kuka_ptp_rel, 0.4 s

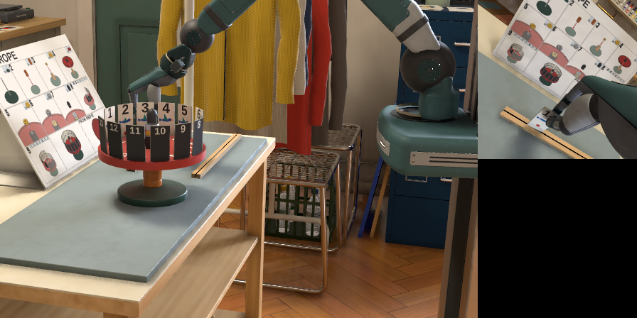R joints 7 34 100 8 11, 676 -50 99, 3 11 -99, 96 -26 0, 0, tips 15 39 124, 17 52 126, 7 43 72. Torso joints 600. Camera 363 1689 541, 5 -96 -28, -100 -6 2

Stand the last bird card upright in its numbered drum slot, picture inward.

PTP_REL {A1 -6.14, A2 -1.59, A3 -5.89, A4 6.02, A5 1.59}
GRIP(0.3)
SET_middle({middle_x 0.0, middle_y 0.1, middle_z -1.7})
